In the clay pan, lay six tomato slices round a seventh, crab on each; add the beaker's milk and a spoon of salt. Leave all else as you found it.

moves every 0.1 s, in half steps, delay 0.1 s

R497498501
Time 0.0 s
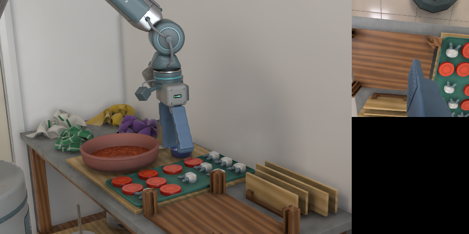C515 R494601555500600500463500593090e422477542

B502504500
B505516500
B511531500
B515545500
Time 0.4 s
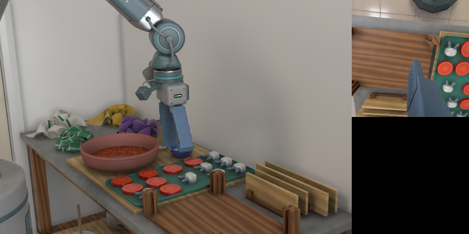C515 R494601558500600501463499593090e422477544

B518552501
B519555501
B518550500
B514541500
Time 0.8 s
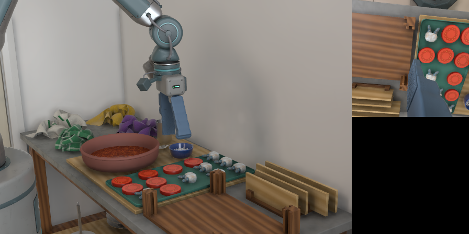C515 R493601582500600500463500593090e421477565

B509527500
hold
hold
hold
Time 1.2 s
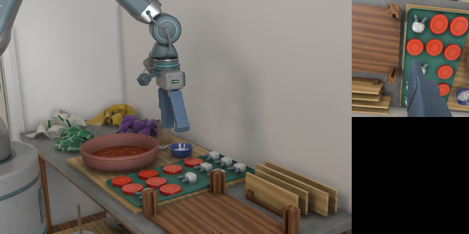C515 R493601592500600500463500593090e420477578

hold
hold
hold
hold
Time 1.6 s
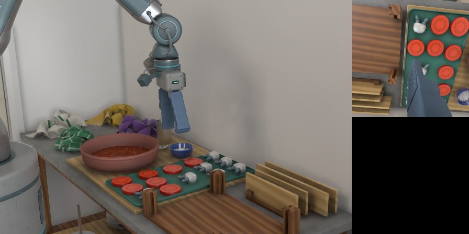C515 R493601591500600500463500593090e420477578

R496500502500502500500
R494516515500510500500
R489538531503522499476
R483564548503534499500
R479580560504544498500
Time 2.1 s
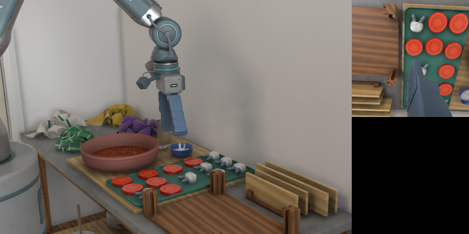C515 R492605594500600501470499595090e422478579

R479588567504548498500
R478588569505550499500
R478586569507550500500
R477582563507546500500
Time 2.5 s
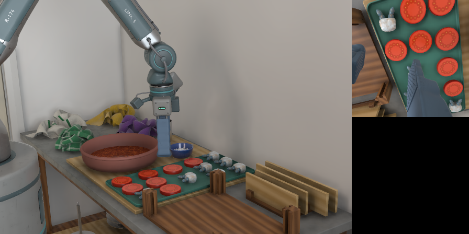C515 R488623606500600503503497600066e431484587

R482564550505536499500
R488542532504524498500
R493518517503512499500
R497504505
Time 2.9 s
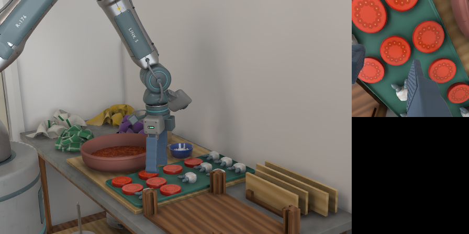C515 R485637617502600505529494595066e437491595

R500498500
R498498499501500498500
R498498499
hold
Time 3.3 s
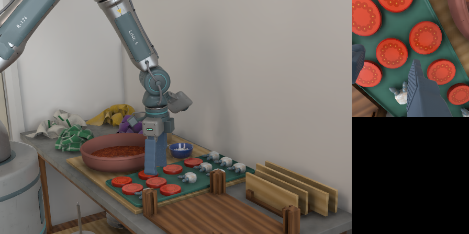C515 R485638618502600506531494595066e438492595

hold
hold
R498496499
hold
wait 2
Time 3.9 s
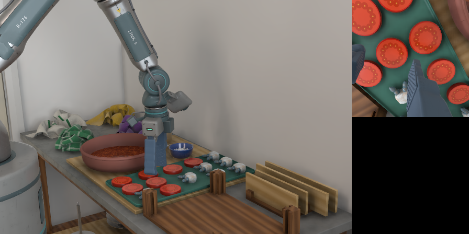C515 R485637618502600506531493595066e437491595

R501522498500504500500
R502546497500508500500
R501554498
R500542500
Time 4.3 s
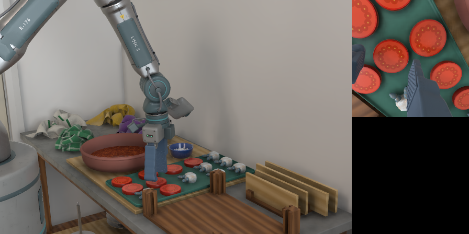C515 R485644617502600506534494594066e441495596

R498522499
hold
R498498499
R498498499500502500500
R497498501500502500486
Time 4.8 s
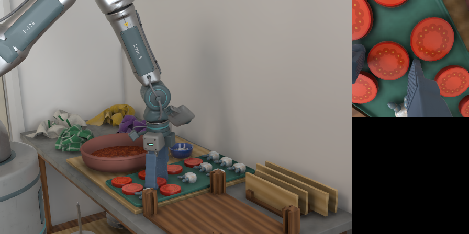C515 R485648617502600506534493594066e444498597

hold
hold
R498498499
hold
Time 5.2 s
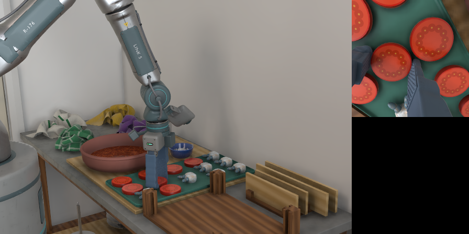C515 R485648617502600506535494593057e444498597

hold
hold
hold
hold
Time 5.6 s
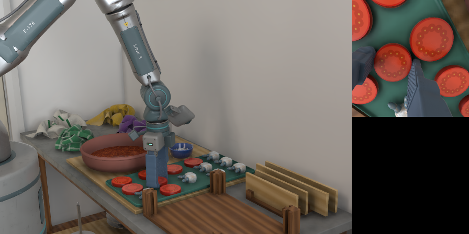C515 R485648617502600506535494593053e444498597

hold
hold
R498474499
R497448501
R493424508
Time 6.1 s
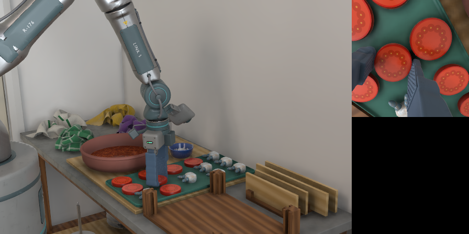C515 R485645617502600506535494593053e443498597

R485420521
R470436547500502500500
R456460572500504500500
R447482587499504502500
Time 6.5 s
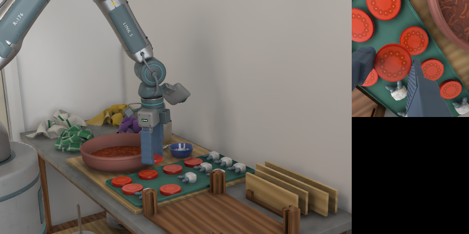C515 R481632624503600506536493593053e433488596

R444492592499504502500
R444498592500504500500
R442498591503504499500
R442498591502504501500
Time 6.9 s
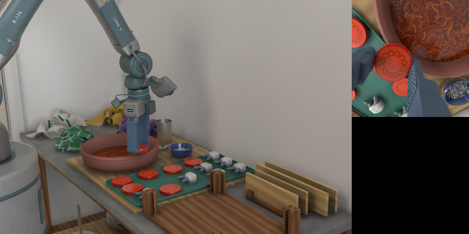C515 R470630642503600505539494592053e426487606

R442498591502504501500
R443498589502504501500
R449500584502504501500
R463512559502504501500
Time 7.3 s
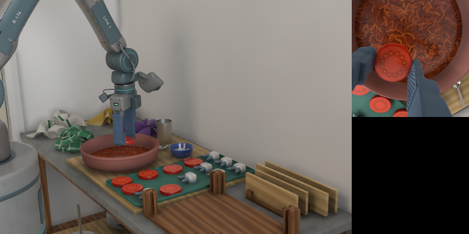C515 R458630661503600505542494591053e419488616

R479522532
R490518508
hold
R498496499
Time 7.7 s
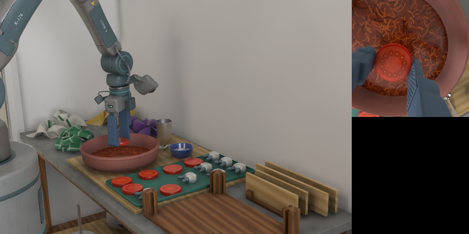C515 R454634668503600505543494590053e418491622

hold
hold
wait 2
R500498496
hold
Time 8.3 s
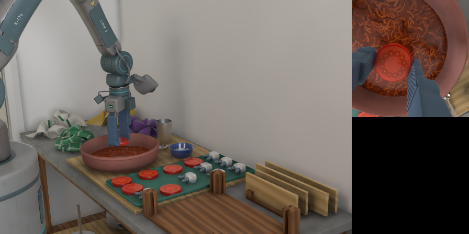C515 R454634668502600506543494590053e418491622

hold
hold
R500514496
R501532494
R501542494
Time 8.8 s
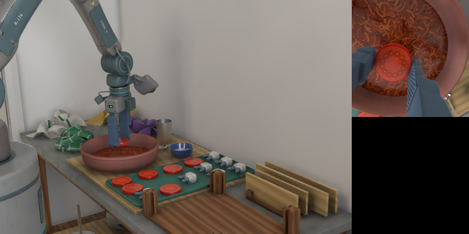C515 R454635667503600506543494590053e418492622

R499538497
R499528497
R498518499
R499508497
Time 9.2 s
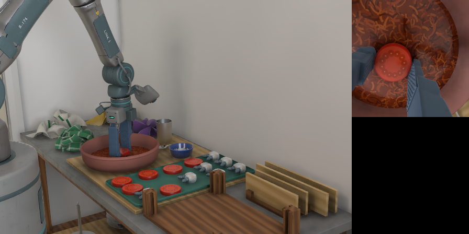C515 R454643667502600505543494590053e422497626

hold
hold
hold
R498498499500500500508
hold
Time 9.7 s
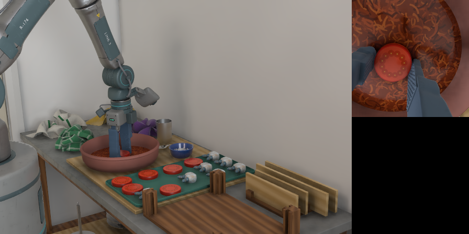C515 R454645667502600506543494590053e422498627

hold
R499496497
hold
hold
R499482497
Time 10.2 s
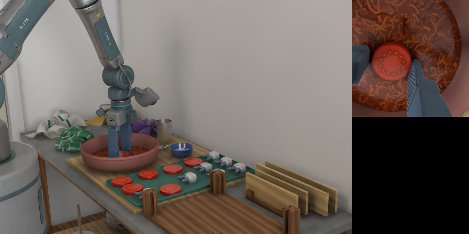C515 R454645667502600505543494590061e422498627

R499456497
R506434485501502498500
R521428464500508500500
R541444438500512500503
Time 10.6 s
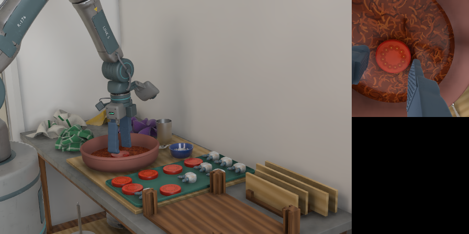C515 R455637666503600506543494590061e419493623

R557470418500516500500
R563492405500518500500
R565498401500520500500
R564502403498520499500
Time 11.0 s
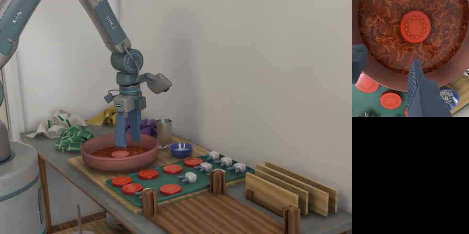C515 R465630652503600506553493585064e422488612

R563506405498520499500
R550518423498516499500
R529534454
R510534483498502499500
